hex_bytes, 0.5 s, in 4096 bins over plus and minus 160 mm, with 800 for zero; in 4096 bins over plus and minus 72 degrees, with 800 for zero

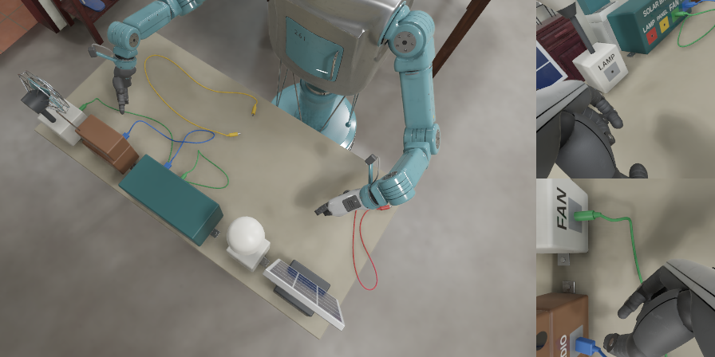R -447 1005 595, 2 41 -91, -35 86 38, 12, tips 15 28 124, 15 67 126, 7 44 74. L 193 1004 289, -15 95 27, 87 0 50, 30, tips 16 -14 110, 16 -76 108, 6 -43 75. Base. Camera 1841, 1 94 34, 100 -1 0

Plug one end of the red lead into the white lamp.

88D8505E560585C4F5DF280080080080080080080080080061AC509527249869D4D248057B9806804849804800800800800800800
